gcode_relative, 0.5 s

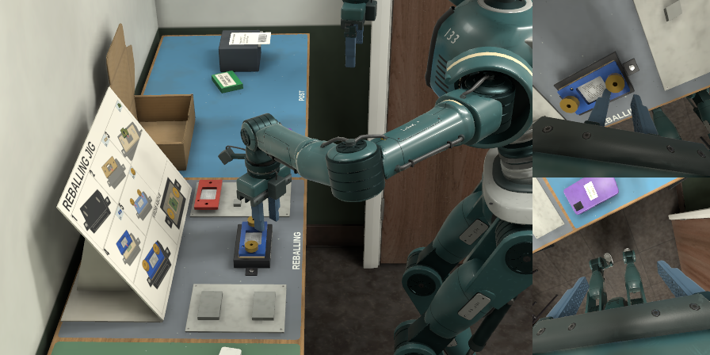R 331 -118 1105, 0 0 -100, 0 -100 0, 110. L 452 263 900, -1 0 -100, -49 -87 1, 33. Base. Camera 106 1565 1929, 21 -80 -57, -97 -23 -4

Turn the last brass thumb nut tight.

T2 G91 G1 X23.7 Y-2.7 Z0.1 A0.0 B0.0 C0.0 S33.3
